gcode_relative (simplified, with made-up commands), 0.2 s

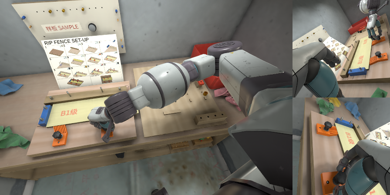R 451 22 85, 0 -2 -100, 79 62 -1, 37, tips 21 29 153, 34 87 155, 9 87 154. L 635 510 242, 9 -33 -94, -22 91 -34, 119, tips 21 14 152, 30 -130 154, 6 -130 154. Base. Head -27 54. Camera 142 -36 654, 53 -27 -81, -46 -89 0

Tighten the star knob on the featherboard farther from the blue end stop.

T1 G91 G1 X0.1 Y-0.2 Z-0.5 A0.0 B0.0 C18.4 S36.7
